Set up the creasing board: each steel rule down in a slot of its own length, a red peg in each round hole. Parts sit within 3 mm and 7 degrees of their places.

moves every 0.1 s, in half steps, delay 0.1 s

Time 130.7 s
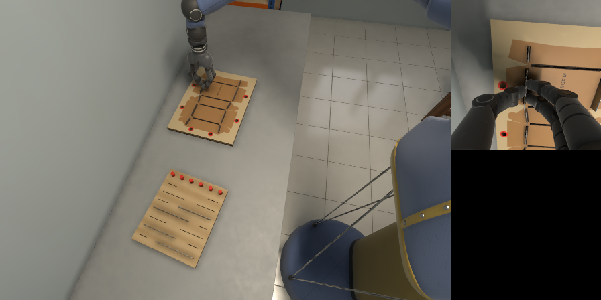C559 R467715473499600497594500466000t500489676i515509677m485509677e563576472

hold
hold
hold
hold
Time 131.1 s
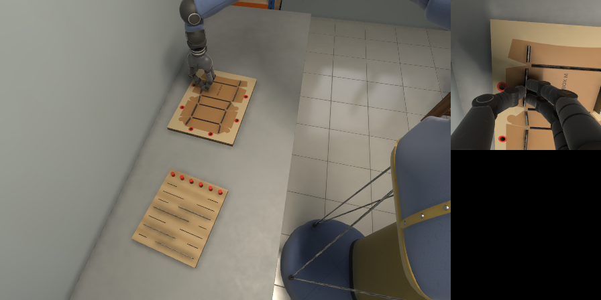C559 R467716472500600500594500466000t500489676i515509677m485509677e562576472

hold
hold
R502496496
hold
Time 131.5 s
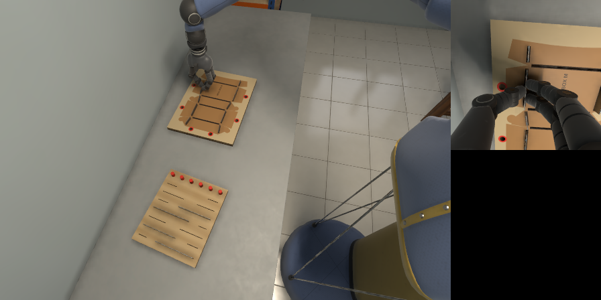C559 R467716472500600500594500466000t500489676i515509677m485509677e562576472

hold
hold
R500494497t500504499i500497499m500497499
Rt500501500i500499500m500499500
R502492499t500499500i500502500m500502500
